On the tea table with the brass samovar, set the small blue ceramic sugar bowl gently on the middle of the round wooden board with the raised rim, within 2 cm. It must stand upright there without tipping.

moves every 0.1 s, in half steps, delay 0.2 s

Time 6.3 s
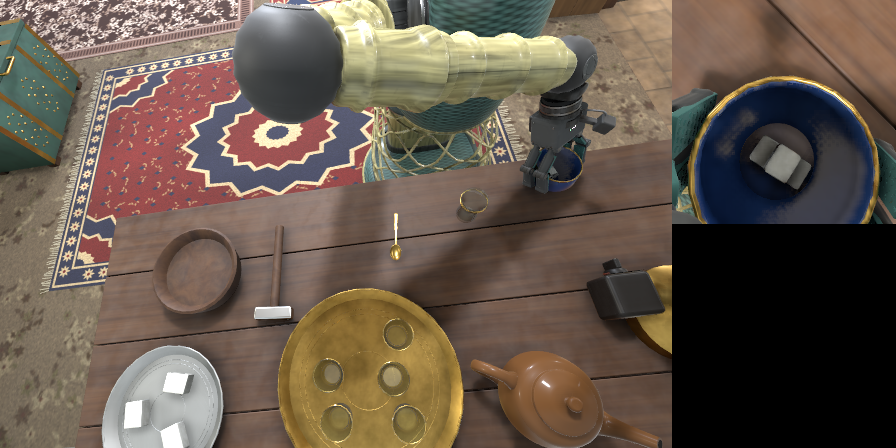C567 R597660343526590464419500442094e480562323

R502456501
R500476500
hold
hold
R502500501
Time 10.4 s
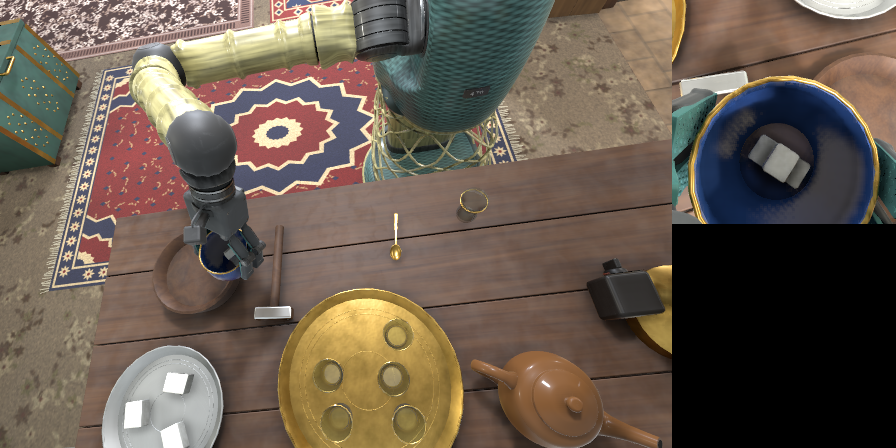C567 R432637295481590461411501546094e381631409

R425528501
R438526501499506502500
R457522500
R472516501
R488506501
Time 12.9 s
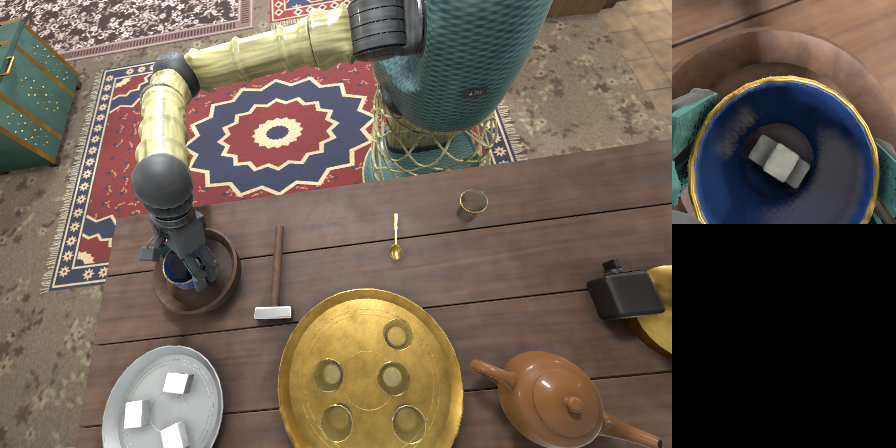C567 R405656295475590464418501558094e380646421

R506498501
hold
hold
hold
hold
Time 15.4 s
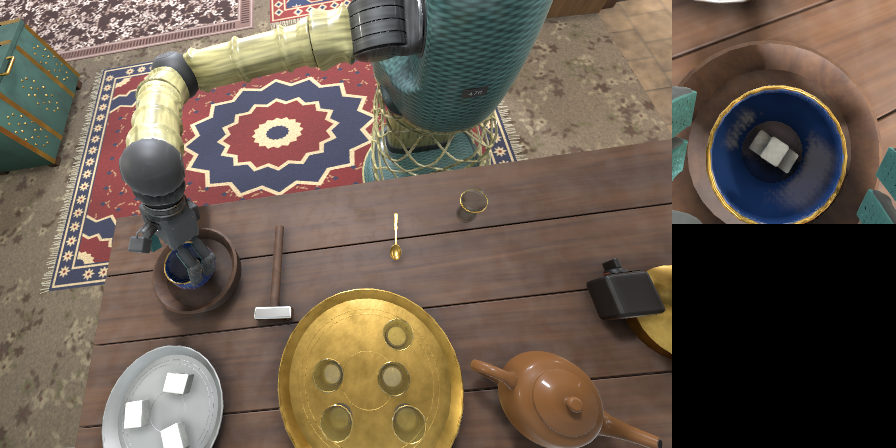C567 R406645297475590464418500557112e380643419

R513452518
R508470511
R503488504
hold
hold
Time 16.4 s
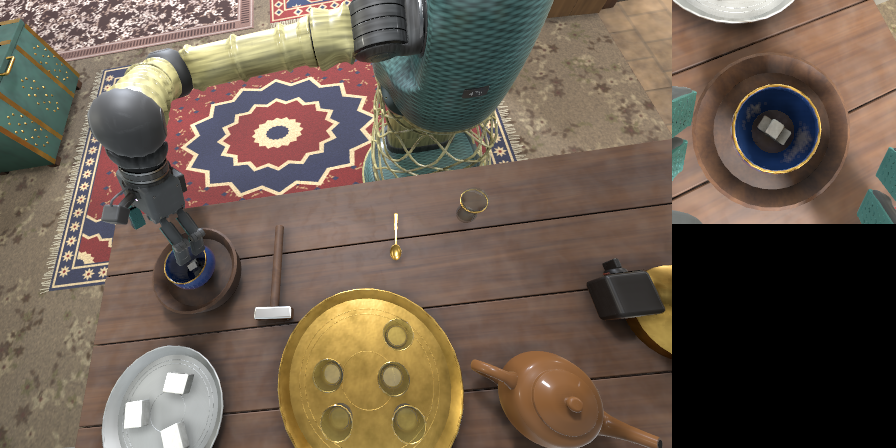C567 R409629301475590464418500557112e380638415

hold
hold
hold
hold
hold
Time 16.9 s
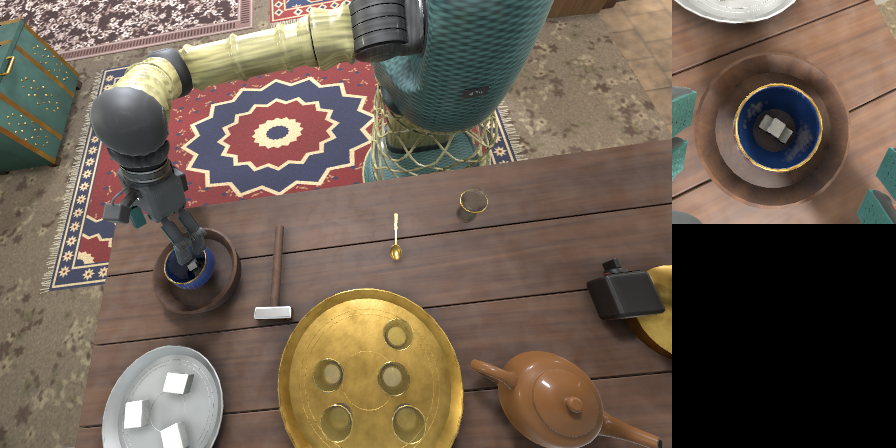C567 R410629302475590464418500557112e380638415

hold
hold
hold
hold
hold
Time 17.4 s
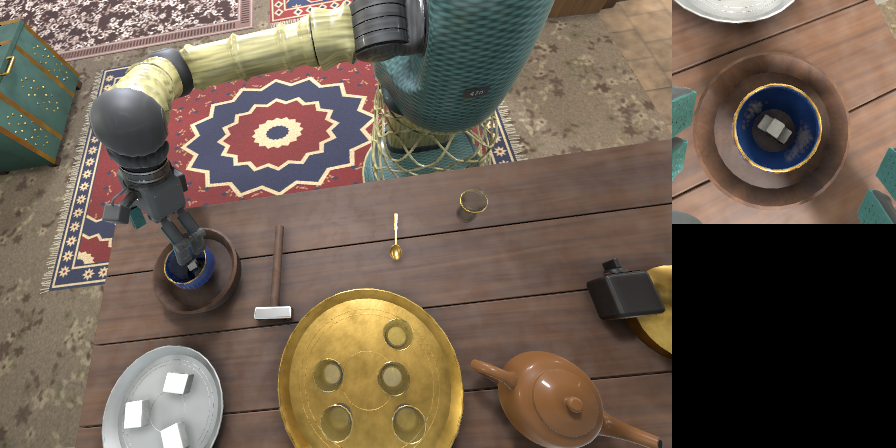C567 R409629302475590464418500557112e380639415

done
